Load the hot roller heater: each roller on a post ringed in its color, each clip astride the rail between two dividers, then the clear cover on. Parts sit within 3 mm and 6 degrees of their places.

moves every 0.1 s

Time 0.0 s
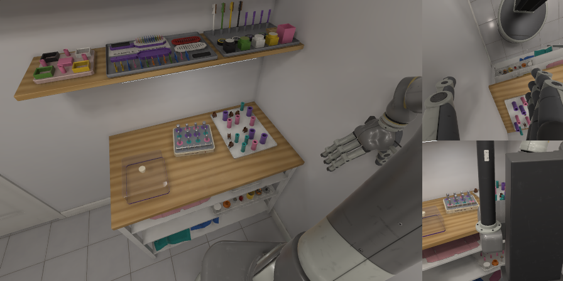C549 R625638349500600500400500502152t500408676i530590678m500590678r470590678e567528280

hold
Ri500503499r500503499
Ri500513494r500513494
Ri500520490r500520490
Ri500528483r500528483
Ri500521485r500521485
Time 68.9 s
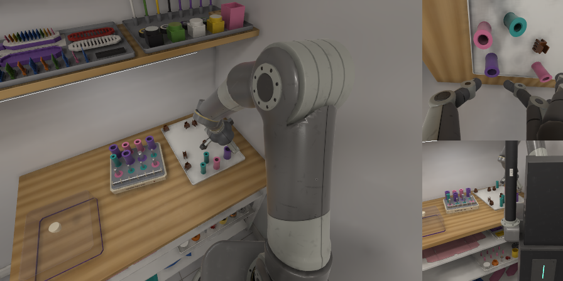C549 R518666391531590529442494581047t500464676i530624657m500534678r470625657e527534307

R500508499
R500516499
R499519500
R499518500t500504500m500496500e499507512
R500514499t500505500
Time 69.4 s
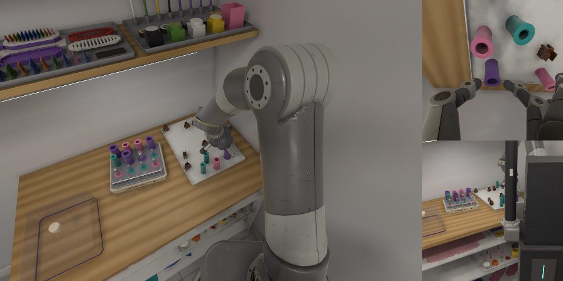C549 R517672391531590529442494581047t500464676i530624657m500534678r470625657e526537312

R500509500500500501500m500495500
R500504500t500505500m500496500
Rt500504500m500496500
R500501500t500504500m500496500
R500499500t500501500m500501500
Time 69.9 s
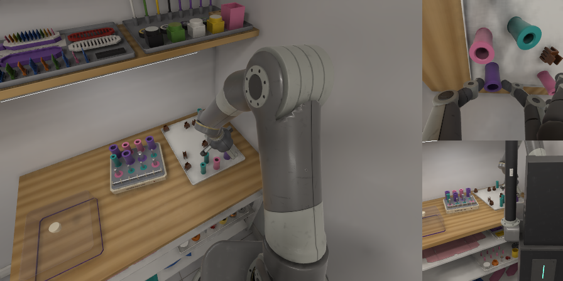C549 R518676391531591529442494581034t500470676i530624657m500528678r470625657e526539314

R499489500500499500500t500502499i500498502m500496499r500498502
R496477499500498500500i500496504r500493506
R486466498500492500500i500494505m500495499r500493506
R476461498500486500500t500502500i500492506r500494505
R465466497500480500500i500492506r500495504
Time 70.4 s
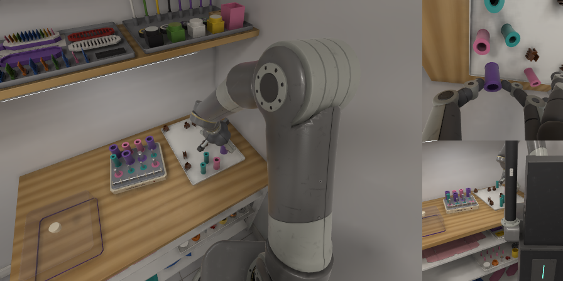C549 R513665391528591532435493575033t500471675i530619661m500527678r470619662e528533305

R457476496500475500500i500494505r500496503
R452486495500472500500t500503499i500495504
R450492495500470500500
R449495496500470500500m500496499r500498501
R449496496500470501500
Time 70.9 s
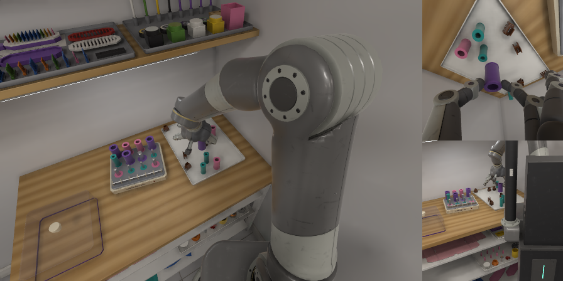C549 R488655389509590542406494534033t500471676i530611667m500527678r470614666e528530299

R450497496499470501500r500497502
R450496496500470501500
R449496497500470501500
R449497497500470501500
R450497498500470501500
